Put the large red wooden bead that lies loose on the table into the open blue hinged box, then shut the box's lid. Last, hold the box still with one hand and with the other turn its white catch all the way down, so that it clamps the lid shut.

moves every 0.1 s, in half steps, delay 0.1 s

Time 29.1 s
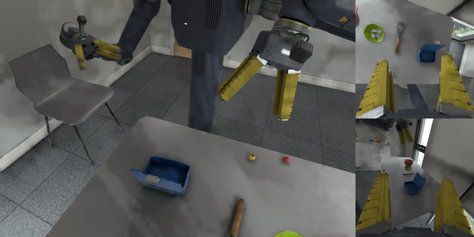C543 R434581414570507428429493430110e421627522 L541571336469590469405471512110e642541340

hold
L503504497500504500500
L509512492499508499493
L521528484496516498500
L532542479494524497487
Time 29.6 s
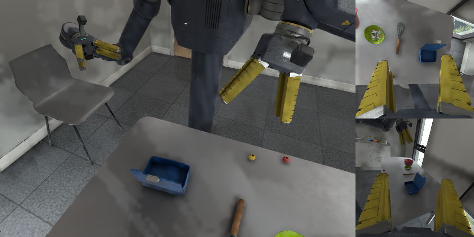C543 R434581414570507428429493430110e421627522 L543573334468590470405472516108e643542341

L546556482494530497500
L556568490494534497494
L562576500493536495500
L566580510493536495493
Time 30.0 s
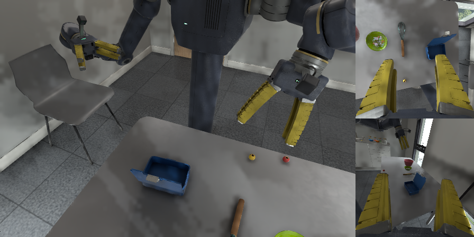C543 R434581414569507428429493430110e421627522 L553586331464590474411476538092e657545352

L568582519493538495500
L570580526493536495494
L568580533493536495500
L566578540493536495493
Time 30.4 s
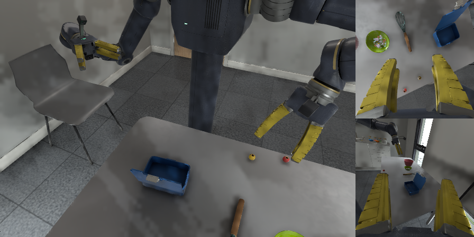C543 R434581414569507428429493430110e421627522 L567603335461590480424481562081e672542368

L563576545493536495500
L560572551494536497493
L557568554494536497500
L557566556493536495493
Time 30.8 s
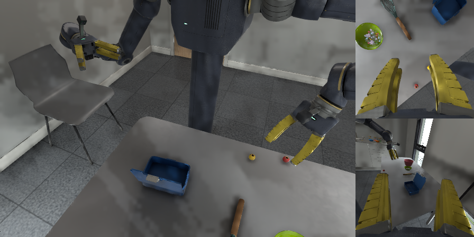C543 R434581414569507428429494430110e421627522 L580619345459590486443487581069e680536380

L555562555495536494500
L554560554495534494497
L556558549495534494500e509488522
L557558545495532494500
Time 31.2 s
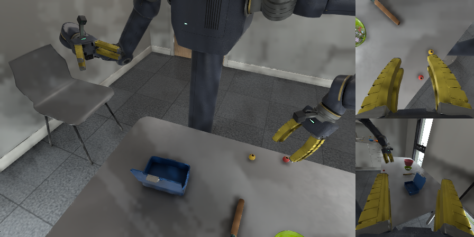C543 R434581414569507428429494430110e421627522 L592633357459591492466493594061e683530386

L559558538494532497500
L563560537496530496500
L562556533496528496500
L558550528496524496500
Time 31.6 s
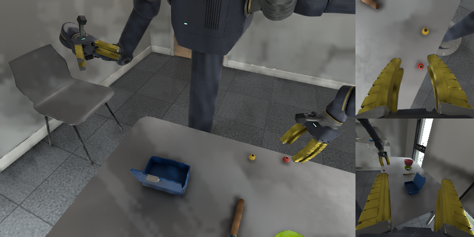C543 R434581414569507428429494430110e421627522 L604644364461592497486497599061e684528389

L546538521497518497500
L530526516497512497500
L518514508499508499500
L508506503
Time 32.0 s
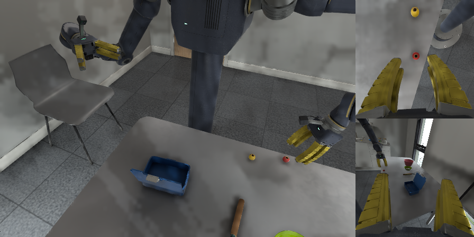C543 R434581414570507428429494430110e421627522 L614653369462593500501500600061e683528388

hold
hold
L494510503502500493493
L487522504501500486482
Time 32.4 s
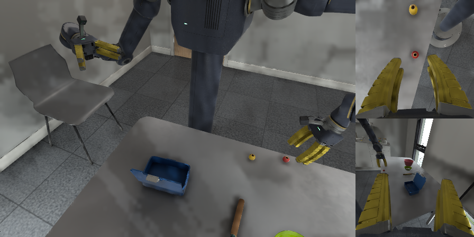C543 R434581414570507428429493430110e421627522 L615653369463593501502500600061e683528388

L482536501500500479500
L479542500500500473478
L483540499498500477500
L489534499498500486496
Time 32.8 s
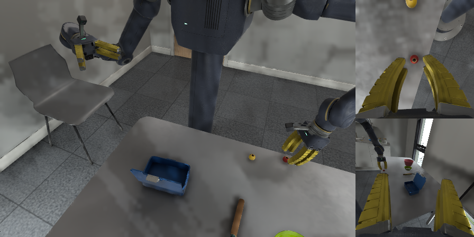C543 R434581414570507428429494430110e421627522 L610661370478597501502499600040e681538382

L496528501499500493500
L497522500
L500514500
L500508500500500500490
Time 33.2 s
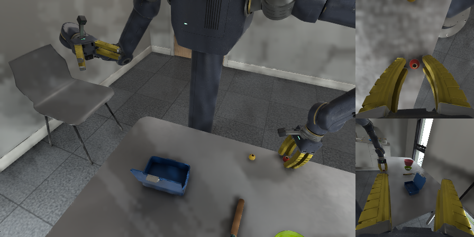C543 R434581414570507428429493430110e421627522 L610666370482598500502500600038e678544378

L500508500500500500490
L500510500500500500490
L500508500500500500490
L500508500501500501490
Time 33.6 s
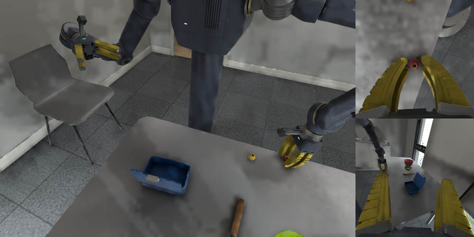C543 R434581414569507428429493430110e421627522 L610666370483599500502500600031e678545378

L500508500501500501490
L500508500499500501490
L499508501499500501490
L499508501501500501490
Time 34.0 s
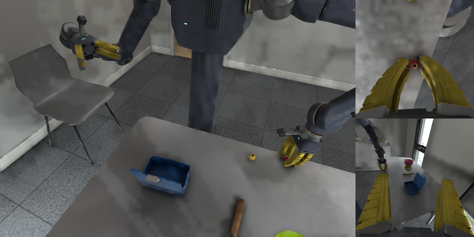C543 R434581414570507428429494430110e421627522 L610666370483599500502501600024e678545378

L499508501501500501490
L499506501501500501490
L499506501501500501491
L499506501501500501491
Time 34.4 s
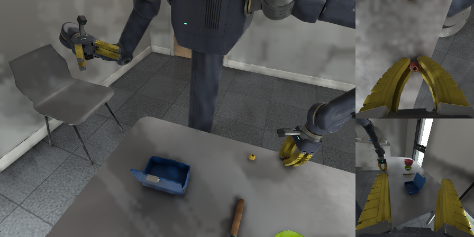C543 R434581414569507428429493430110e421627522 L610666370483599500502500600017e678545378

L499506501500500503491
hold
L500504500500500500488
L500504500
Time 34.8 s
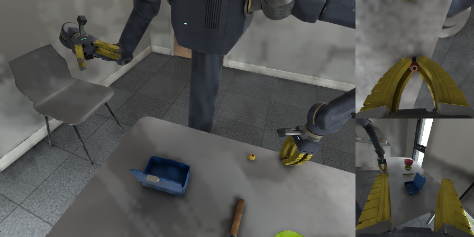C543 R434581414570507428429493430110e421627522 L610666370483599500502500600009e678545378

hold
hold
hold
hold
